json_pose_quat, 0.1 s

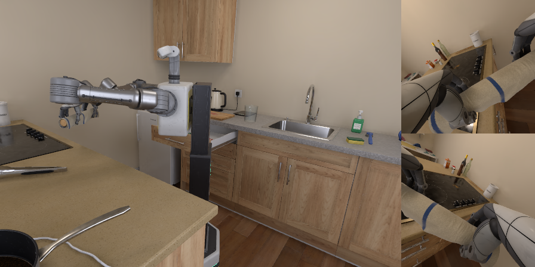R 624 -91 1054, 7 13 -99, 100 0 7, 30, tips 14 25 134, 25 72 136, 6 70 135, -11 72 131. L 626 86 1053, 6 -13 -99, -100 1 -7, 30, tips 15 -27 134, 25 -73 135, 7 -72 135, -11 -73 132. Base. Camera -191 1355 1400, 6 -96 -28, -100 -7 4
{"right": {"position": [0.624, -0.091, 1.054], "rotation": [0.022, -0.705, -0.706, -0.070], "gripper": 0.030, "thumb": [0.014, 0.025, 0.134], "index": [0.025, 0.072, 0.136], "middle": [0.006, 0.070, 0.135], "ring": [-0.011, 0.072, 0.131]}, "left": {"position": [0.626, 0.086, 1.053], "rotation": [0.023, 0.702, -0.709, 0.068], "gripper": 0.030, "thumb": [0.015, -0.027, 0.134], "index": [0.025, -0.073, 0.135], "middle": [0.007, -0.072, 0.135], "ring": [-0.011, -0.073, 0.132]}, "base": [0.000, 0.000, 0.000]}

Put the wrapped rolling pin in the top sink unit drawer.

{"right": {"position": [0.624, -0.090, 1.054], "rotation": [0.022, -0.704, -0.706, -0.070], "gripper": 0.015, "thumb": [0.015, 0.043, 0.130], "index": [0.024, 0.061, 0.133], "middle": [0.007, 0.065, 0.134], "ring": [-0.011, 0.071, 0.131]}, "left": {"position": [0.626, 0.085, 1.053], "rotation": [0.022, 0.701, -0.710, 0.068], "gripper": 0.015, "thumb": [0.017, -0.049, 0.128], "index": [0.024, -0.059, 0.132], "middle": [0.007, -0.066, 0.132], "ring": [-0.011, -0.069, 0.131]}, "base": [0.001, 0.000, -0.005]}
